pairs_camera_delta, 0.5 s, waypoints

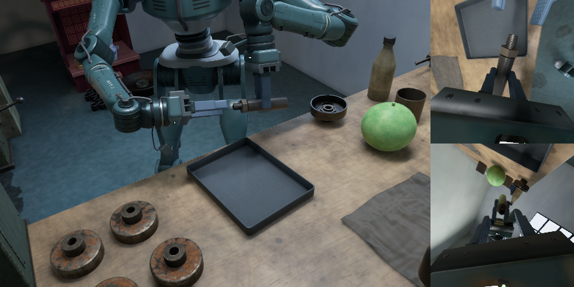R 9 -82 853, 98 -10 18, -16 13 98, 53. L 114 -98 871, 10 96 28, -21 -25 94, 27. Camera 1445, -8 -79 -60

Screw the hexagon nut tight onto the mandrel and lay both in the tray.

R: position x=-107 y=+14 z=-10 rotation rx=+0.0 ry=+0.0 rz=-0.1 | L: position x=-35 y=+44 z=-31 rotation rx=+8.7 ry=+6.1 rz=+0.1 grip=-27
